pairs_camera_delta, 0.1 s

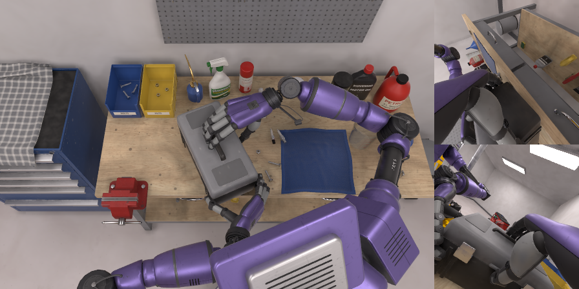R 42 -15 1515, -44 58 69, -80 10 -60, 134, tips 26 3 219, 37 163 221, 7 164 219, -22 167 213, -49 169 186. L 63 195 1524, -44 -59 67, -90 26 -36, 168, tips 27 29 209, 32 -200 207, 5 -196 210, -22 -192 208, -49 -189 174. Camera 1509, -1 -45 -89

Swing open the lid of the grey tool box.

R: position x=-1 y=+0 z=+0 rotation rx=-0.1 ry=-0.1 rz=+0.0 grip=+8 thumb thumb_x=+0 thumb_y=-8 thumb_z=-1 index index_x=+0 index_y=+5 index_z=-1 middle middle_x=+0 middle_y=-5 middle_z=+0 ring ring_x=+0 ring_y=-5 ring_z=+0 little little_x=+0 little_y=-3 little_z=+1 | L: position x=+0 y=+2 z=+9 rotation rx=-1.2 ry=-1.6 rz=+1.4 thumb thumb_x=+0 thumb_y=-23 thumb_z=+5 index index_x=+4 index_y=+17 index_z=+6 middle middle_x=+2 middle_y=+7 middle_z=+2 ring ring_x=+0 ring_y=+3 ring_z=+1 little little_x=+0 little_y=+0 little_z=+0
